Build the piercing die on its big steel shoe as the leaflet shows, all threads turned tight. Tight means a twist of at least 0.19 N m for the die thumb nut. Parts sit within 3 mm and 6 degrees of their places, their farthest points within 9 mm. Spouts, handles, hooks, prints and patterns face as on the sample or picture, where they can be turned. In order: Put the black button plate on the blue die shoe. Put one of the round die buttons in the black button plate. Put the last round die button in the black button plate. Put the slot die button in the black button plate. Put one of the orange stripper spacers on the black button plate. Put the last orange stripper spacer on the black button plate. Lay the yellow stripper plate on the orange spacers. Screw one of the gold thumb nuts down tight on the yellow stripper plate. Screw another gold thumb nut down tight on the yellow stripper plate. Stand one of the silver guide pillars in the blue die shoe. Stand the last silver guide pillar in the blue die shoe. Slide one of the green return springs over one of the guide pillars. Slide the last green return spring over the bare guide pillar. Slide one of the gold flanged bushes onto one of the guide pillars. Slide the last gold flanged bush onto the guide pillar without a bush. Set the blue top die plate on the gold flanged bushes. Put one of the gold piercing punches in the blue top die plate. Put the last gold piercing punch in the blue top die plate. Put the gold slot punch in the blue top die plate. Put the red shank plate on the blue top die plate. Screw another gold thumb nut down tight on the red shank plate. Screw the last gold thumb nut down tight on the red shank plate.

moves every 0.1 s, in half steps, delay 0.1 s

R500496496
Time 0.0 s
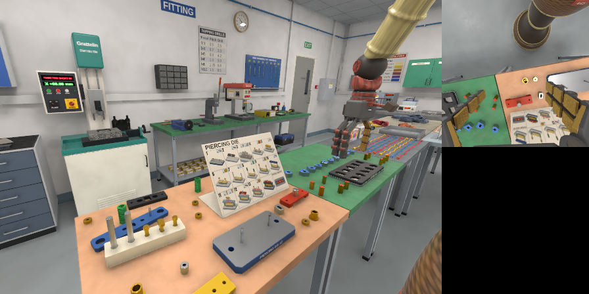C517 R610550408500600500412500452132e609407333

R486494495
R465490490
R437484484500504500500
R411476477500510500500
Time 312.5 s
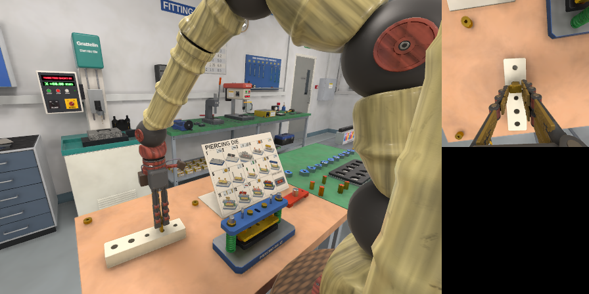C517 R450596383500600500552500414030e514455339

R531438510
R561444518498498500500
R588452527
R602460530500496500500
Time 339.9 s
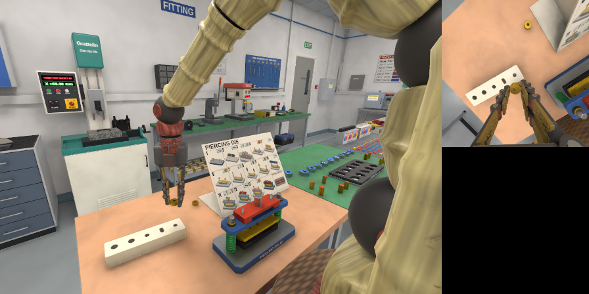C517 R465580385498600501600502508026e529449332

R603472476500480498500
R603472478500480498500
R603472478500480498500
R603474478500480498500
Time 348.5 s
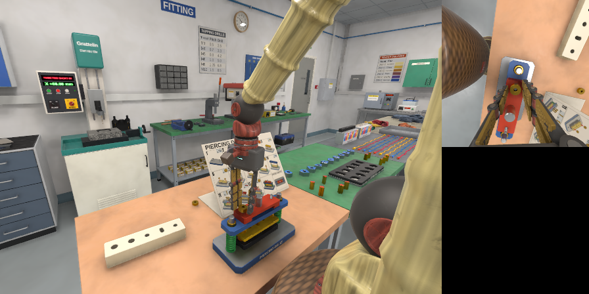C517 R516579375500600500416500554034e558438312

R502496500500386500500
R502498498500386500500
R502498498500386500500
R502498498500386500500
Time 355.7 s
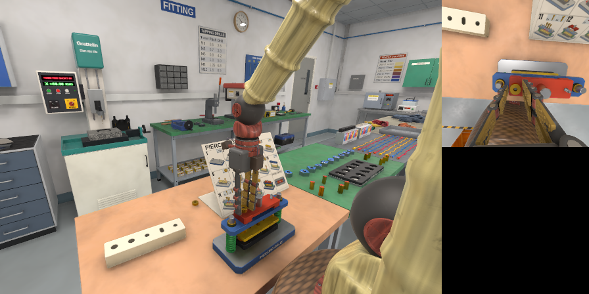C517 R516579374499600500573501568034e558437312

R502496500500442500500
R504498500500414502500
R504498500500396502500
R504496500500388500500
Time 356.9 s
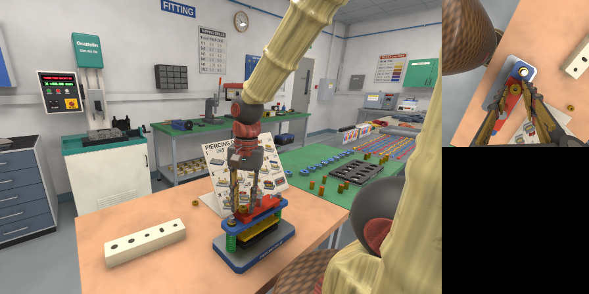C517 R516579375500600499404500526034e557437313

R502496498500386502500
R502496498500386500500
R502496498502386500500
R502498498500386500500
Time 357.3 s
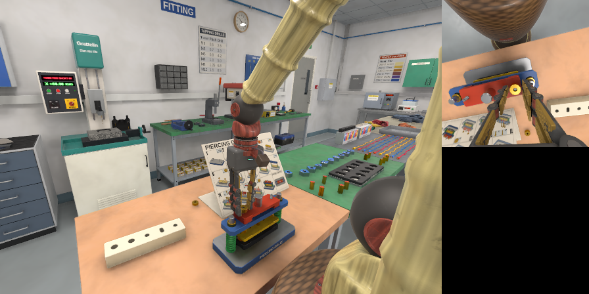C517 R515579375500600500416500446034e557437313

R502498498500386500500
R502498498500386500500
R502498498500386500500
R504496498500386500500
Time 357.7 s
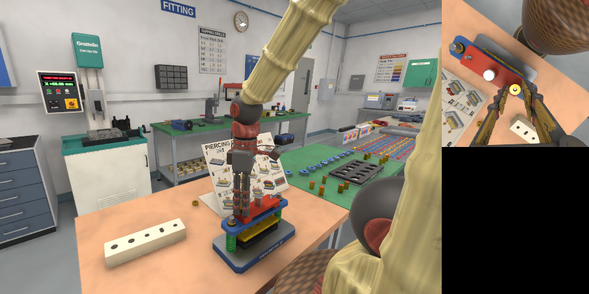C517 R515579375500600500482500402034e557437312

R504496498500384502500
R504498498500384502500
R504498498500386500500
R504498498500386500500
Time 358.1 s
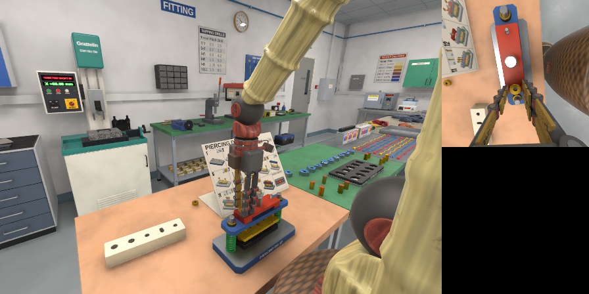C517 R515579374500600500561500421034e558437312

R504496500500386500500
R504498500500386500500
R504498498500388500500
R504498498500404502500
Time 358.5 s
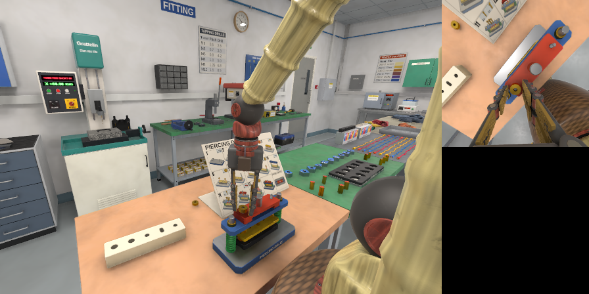C517 R515579374500600500600500491034e558437312

R504496500500426502500
R504496500500458500500
hold
R502498500500498500500
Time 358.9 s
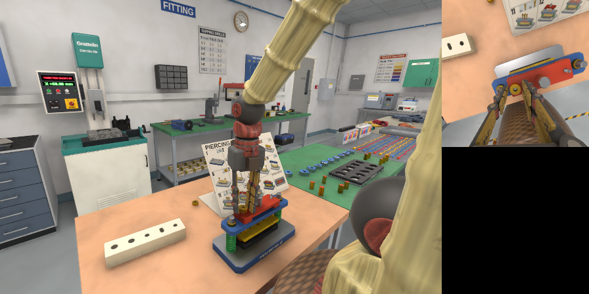C517 R516579374500600500593500536034e558437312

R502498500500500500466
Re504506496
hold
R504496498
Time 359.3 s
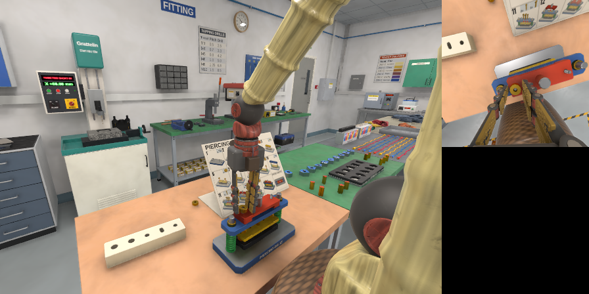C517 R516579374500600500593500536032e558437312

hold
hold
hold
hold
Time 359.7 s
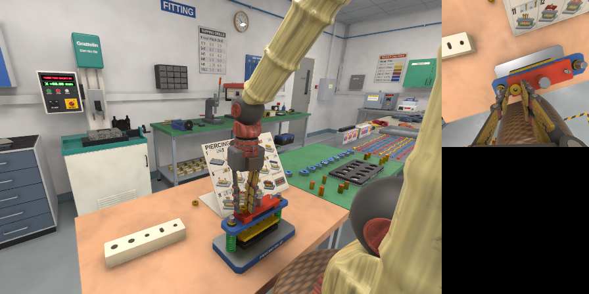C517 R516579374500600500593500536026e558438312

hold
hold
R504498498500528502500
R502498498500558500500
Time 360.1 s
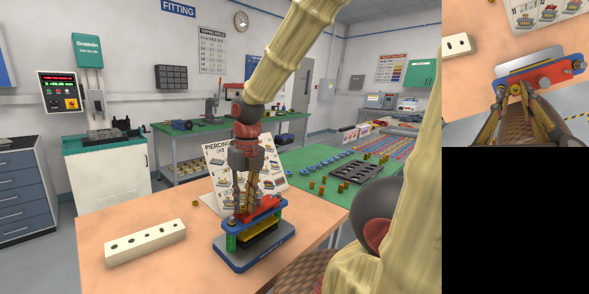C517 R516579374500600500594500534025e558438312

R502498498500586500500
R502498500500604500500
R502498498500612500500
R502498498500614500500
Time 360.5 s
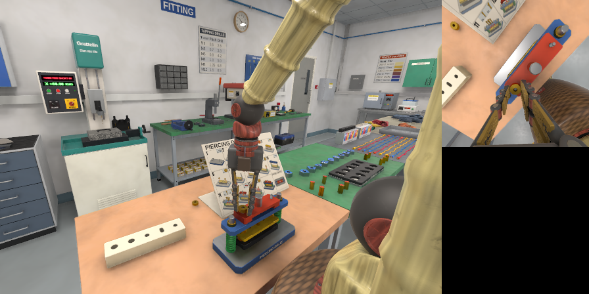C517 R515579374500600500595500470025e558437312

R502498500500614500500
R502498500500614500500
R502498500500614500500
R502498500500614500500
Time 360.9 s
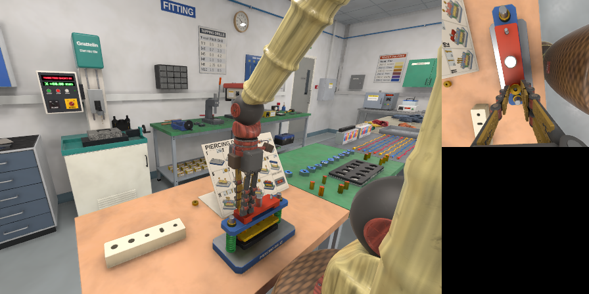C517 R515579374500600500543500410025e558437312

R502498500500614500500
R502498500500616500500
R502498500500616500500
R502498500500614500500
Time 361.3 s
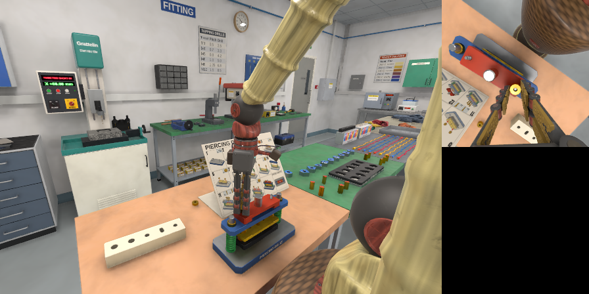C517 R515579375500600500461500408025e558437312

R502498498500614500500
R502498498500614500500
R502498498500614500500
R504498498500614500500
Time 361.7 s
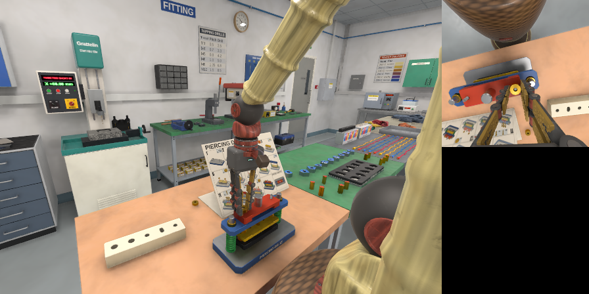C517 R515579375500600500406500466025e558437312

R504498498500614500500
R502498498498614500500
R502498498498616500500
R502498498500616500500
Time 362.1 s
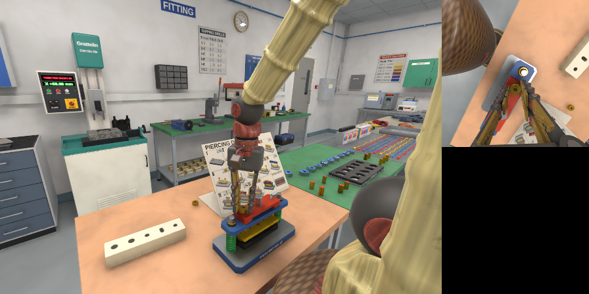C517 R516579375500600500411500546025e558437312

R502498498500614500500
R502498498500614500500
R502498498500614500500
R502498498500614500500
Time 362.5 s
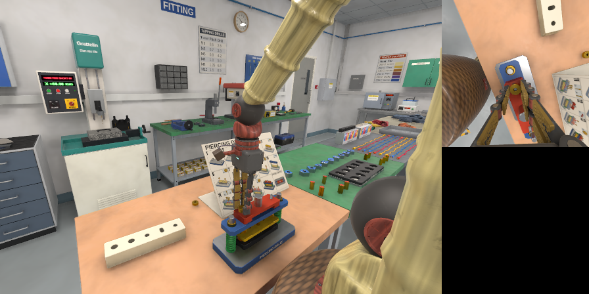C517 R516579375500600500474500597025e558437312

R502498498500614500500
R502498498500612500500
R502498498500596500500
R502498500500576500510
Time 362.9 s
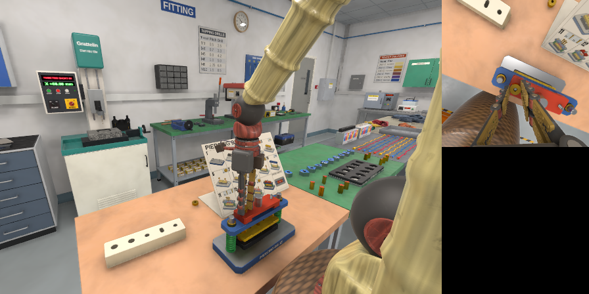C517 R516579374500600500552500585025e558437312

R502498500500544500508
hold
hold
hold
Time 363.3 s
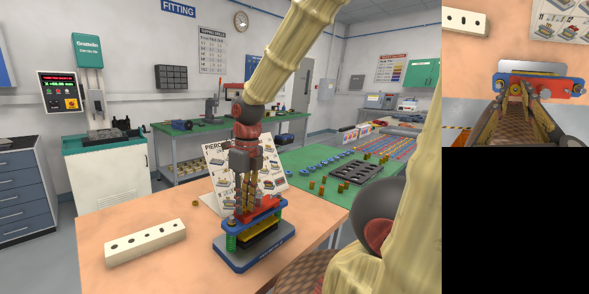C517 R516579374500600500573500568027e558437312

R504496498
R504496498
hold
hold
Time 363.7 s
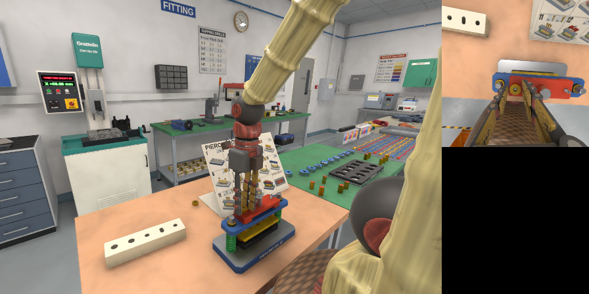C517 R516579374500600500573500569034e558437312

hold
R502498500500472502500
R504498500500442502500
R504496500500414500500
R504496500500396500500
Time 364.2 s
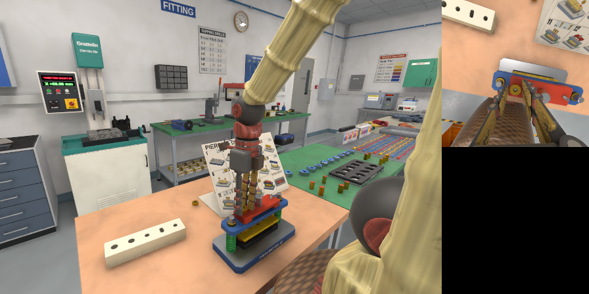C517 R516579374499600500558501582034e558437312

R502498500500388500500
R502498500500386500500
R502496500500386500500
R502496500500386500500
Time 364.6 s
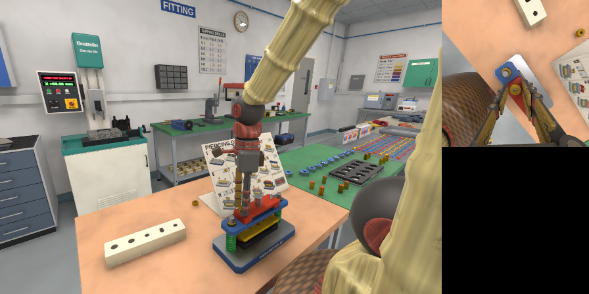C517 R516579375500600500483500599034e558437312

R502498500500386500500
R502498500500386500500
R502498500500386500500
R502498500500384500500
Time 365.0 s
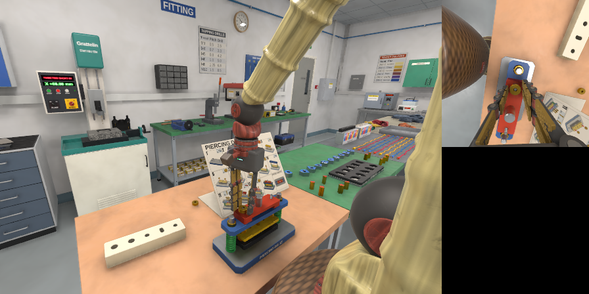C517 R516579375500600500416500554034e557437313

R502498500500384500500
R502496498500386500500
R502496498500386500500
R502498498500386500500
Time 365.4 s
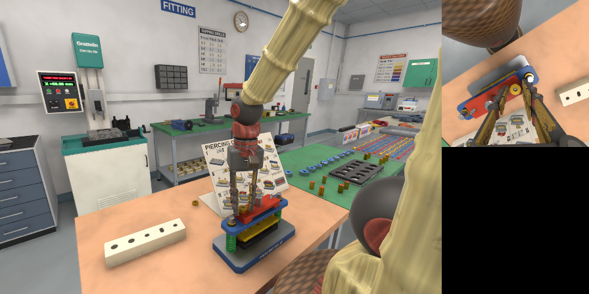C517 R515579375500600500403500474034e557437313

R502498498500386500500
R502498498500386500500
R502496498500386500500
R502498498500386500500
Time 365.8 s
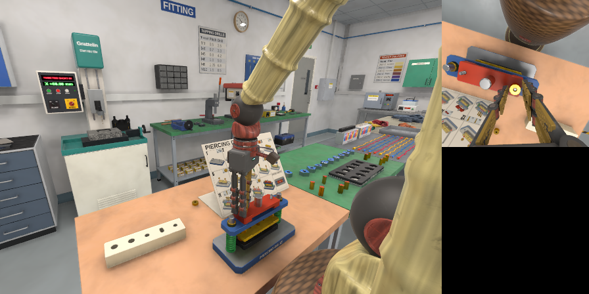C517 R515579375500600500454500411034e557437313

R504498498500386500500
R504498498500386500500
R504496498500384500500
R504496500500384500500
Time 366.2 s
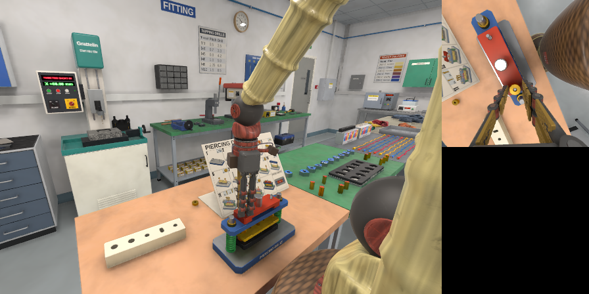C517 R515579374500600500534500406034e557437312

R504496500500386500500
R504498500500386500500
R504498498500386500500
R504498498500390500500
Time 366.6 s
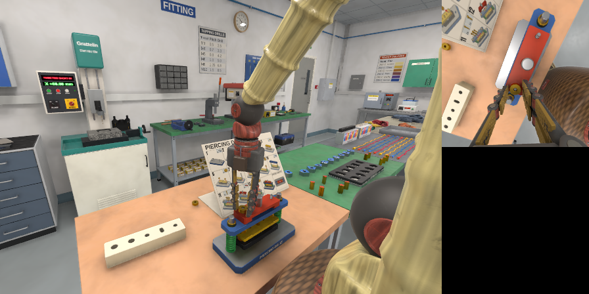C517 R515579374500600500593500462034e558437312

R504496500500404502500
R504496500500424502500
R502498500500458500500
R502498500500486500500
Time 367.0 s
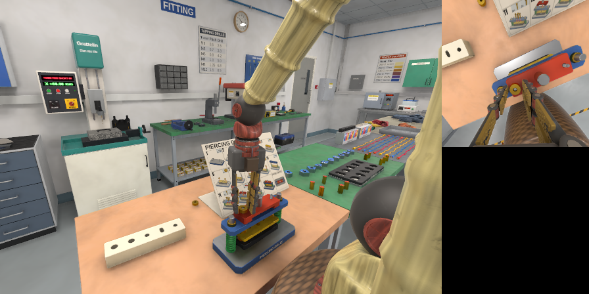C517 R516579374499600500595501530034e558437312

R502498500500498500500
R504496498500500500466
hold
hold
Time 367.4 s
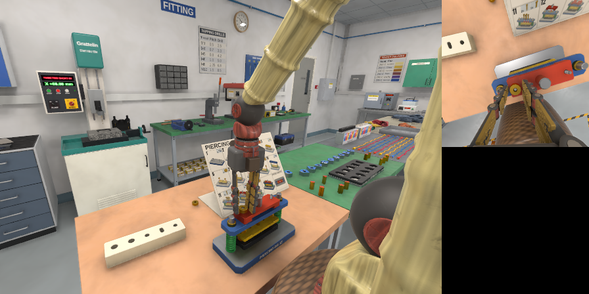C517 R516579374500600500593500537034e558437312

R502498500
hold
hold
hold
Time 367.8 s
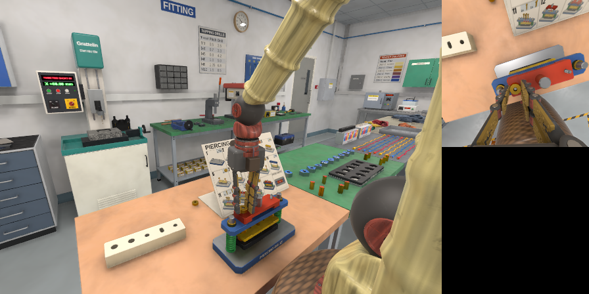C517 R516579374500600500593500536026e558437312

hold
hold
hold
R502498500500528500500
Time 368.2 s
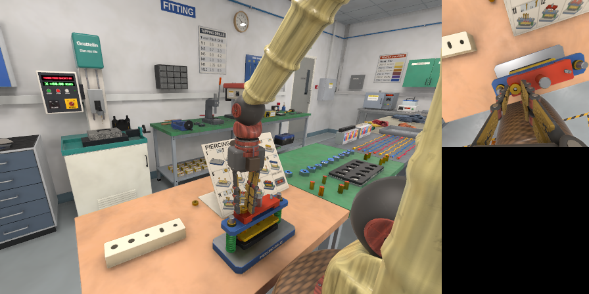C517 R516579374500600500593500536026e558437312

R502498500500558500500
R502498500500586500500
R502498500500604500500
R502498500500614500500
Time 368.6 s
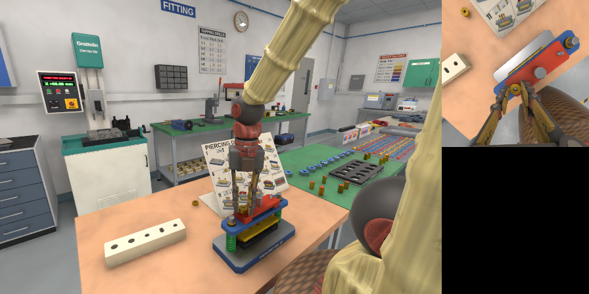C517 R515579374500600500600500491026e558437312

R502498500500616500500
R502498500500616500500
R504498500500616500500
R504498500500616500500
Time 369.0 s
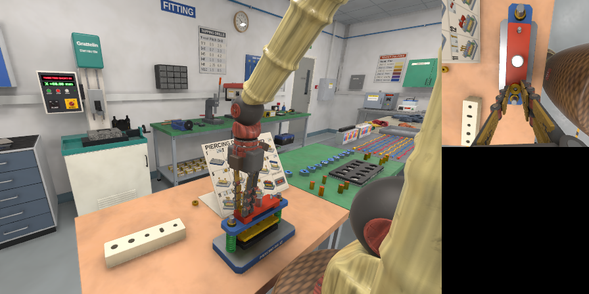C517 R515579374500600500561500420026e557437312

R504498500500614500500
R504498500500614500500
R504498500500614500500
R504498500500616500500
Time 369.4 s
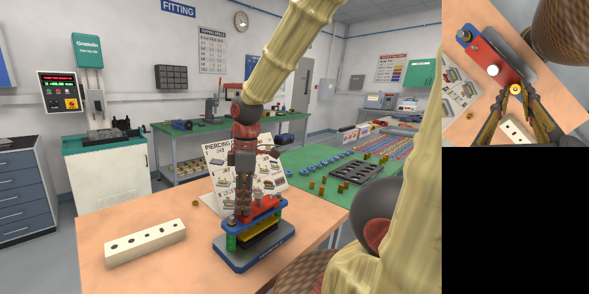C517 R515579375500600500482500402026e557437313

R504498498500616500500
R504498498500614500500
R504498498500614500500
R504498498498614500500
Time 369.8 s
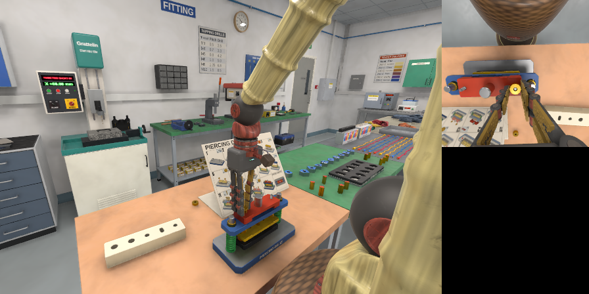C517 R515579375500600500415500447026e557437313

R504498498498614500500
R504498498500614500500
R504498496500616500500
R502498496500616500500
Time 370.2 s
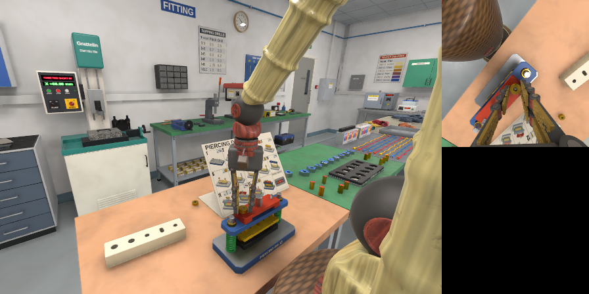C517 R516579375500600500404500527026e557437313

R502498496500614500500
R502498498500614500500
R502498498500614500500
R502498498500616500500
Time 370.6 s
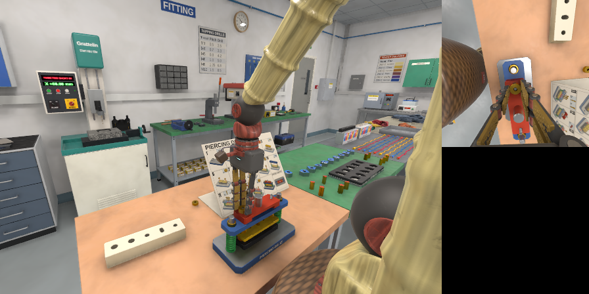C517 R516580375500600500455500589026e557437313

R502498498500616500500
R502498498500614500500
R500498498500610500500
R500498498500596500500
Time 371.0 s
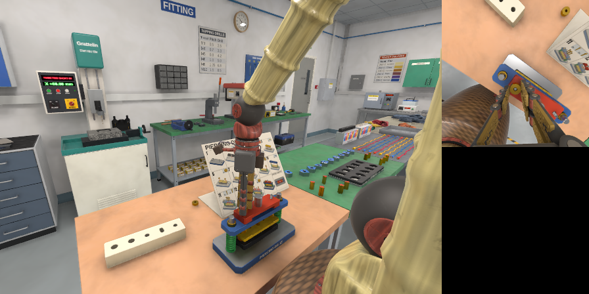C517 R516580374500600500535500594026e557437313

R502498500500576502510
R502498500500544500508
R502498500500516500500
hold
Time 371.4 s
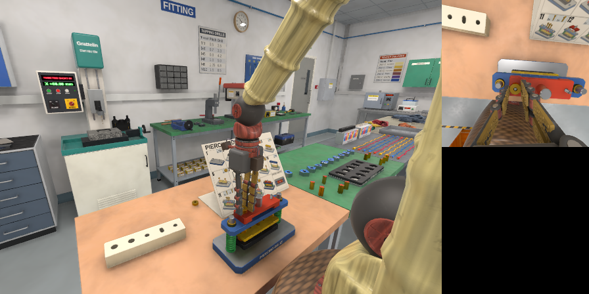C517 R516580374500600500573500568026e557437313

hold
hold
hold
hold
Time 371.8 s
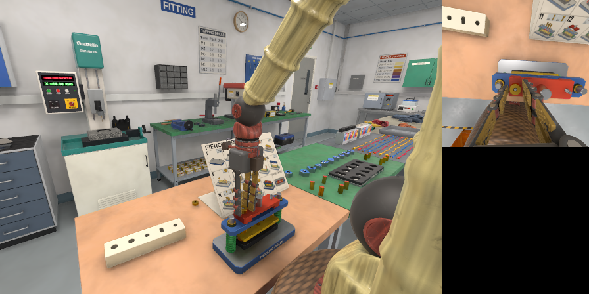C517 R516580374499600500573501568034e557437313

R502498500500472500500
R502498500500442500500
R504496500500414500500
R504496500500396502500
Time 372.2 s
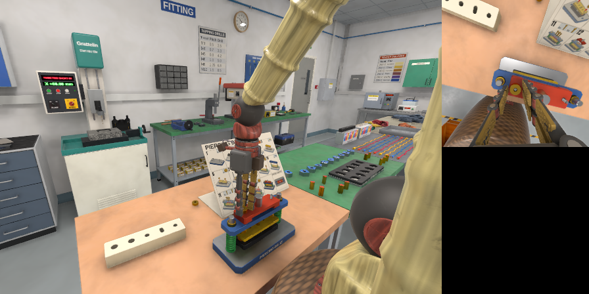C517 R516580374500600500552500586034e557437313

R502496500500388502500
R502498500500386500500
R502498502500384500500
R502498502500384500500
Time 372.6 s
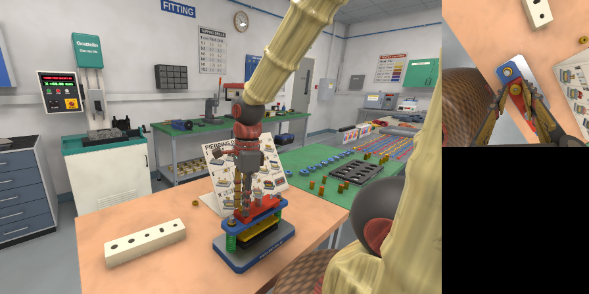C517 R516580375500600499473500596034e557437313

R502496500500386500500
R502496498500386500500
R502496500500386500500
R502498500500386500500
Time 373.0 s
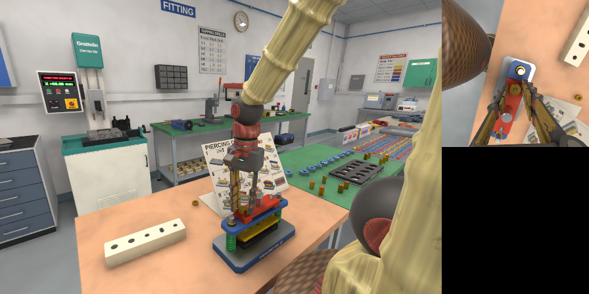C517 R515580375500600499411500545034e557437313

R502498500500386500500
R502498498500386500500
R502498498500386502500
R502496498500386502500
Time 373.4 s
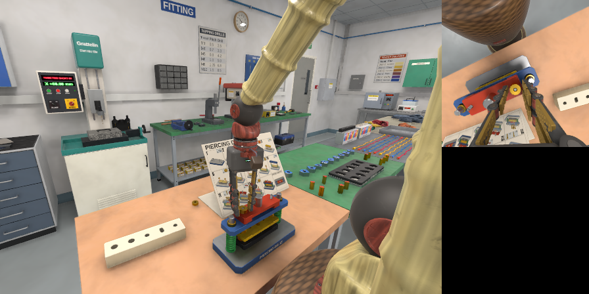C517 R515580375500600500406500465034e557437313

R502496498500386500500
R502496498500386500500
R502498498500386500500
R502498498500386500500
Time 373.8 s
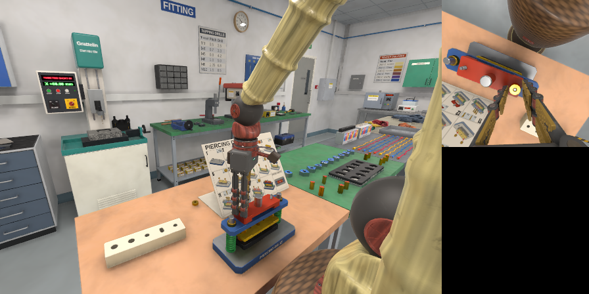C517 R515580374500600500463500407034e557437313

R504498498500384500500
R504498498500384500500
R504496500500386500500
R504496500500386502500
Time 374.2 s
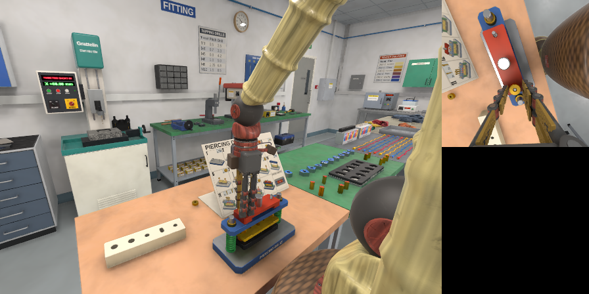C517 R515580374500600500544500410034e557437313

R504498500500386502500
R504498498500386500500
R504498498502386500500
R502496500500388500500
